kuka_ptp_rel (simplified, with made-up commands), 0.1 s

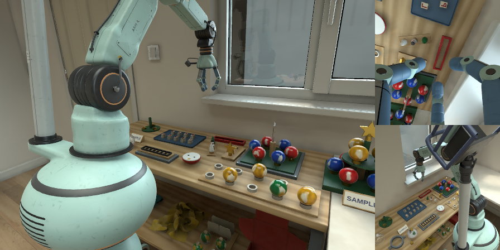R joints 2 25 84 -1 62 12, 536 -23 279, 0 -2 -100, 97 -23 1, 39, tips 0 -27 146, 24 14 146, -24 14 147. Torso joints 267. Base. Camera -394 -516 450, 79 52 -32, 54 -84 -4

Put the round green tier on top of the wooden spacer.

PTP_REL {A1 -2.48, A2 0.82, A3 -0.54, A4 -0.43, A5 -0.20, A6 2.66}
